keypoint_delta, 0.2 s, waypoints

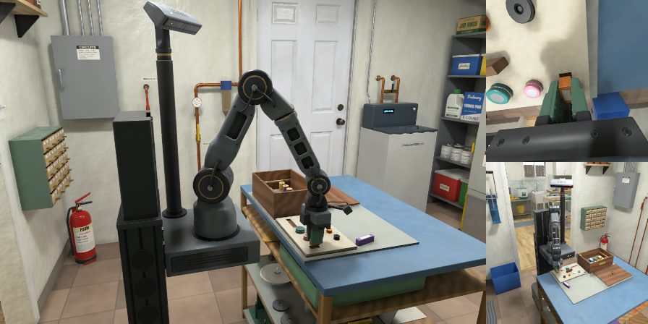R 224 510 944, 0 100 -1, 27 -1 -96, 15. Base. Camera 561, 0 26 96, 100 1 0

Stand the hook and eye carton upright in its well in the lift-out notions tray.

R500501500503500485496501513 B500500500
